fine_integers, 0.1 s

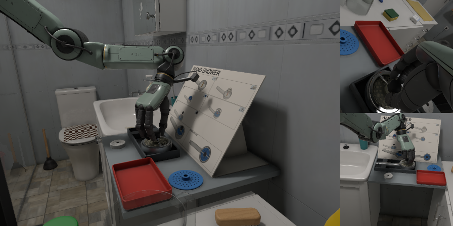R 662 16 73, 1 0 -100, -51 -86 0, 31, tips 19 31 148, 30 81 149, 8 81 149, -13 49 79. Base. Camera 826 -662 342, -16 95 -28, 99 16 -2
66178,1574,7336,30274,-8296,119,3123,1942,3068,14842,3038,8076,14947,789,8127,14945,-1341,4860,7946,0,0,0

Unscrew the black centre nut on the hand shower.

66159,1568,7445,29705,-10154,-7,3113,1880,2988,14841,3037,8081,14945,788,8067,14992,-1342,4860,7956,-3,0,0
